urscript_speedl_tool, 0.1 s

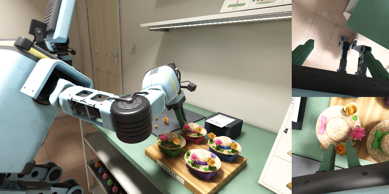R 151 313 641, 33 93 -16, -43 -1 -90, 23. L -509 202 1092, 0 100 0, 79 0 -61, 110. Base. Camera 407, 0 31 95, 100 0 0

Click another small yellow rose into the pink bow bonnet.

speedl(in_tool([-0.015, 0.000, 0.039, 0.00, 0.00, 0.00]), a=5) # right
rq_move(254) # right
speedl(in_tool([0.000, 0.000, 0.000, 0.00, 0.00, 0.00]), a=5) # left
rq_move(0) # left
set_base([0.000, 0.000, 0.00])
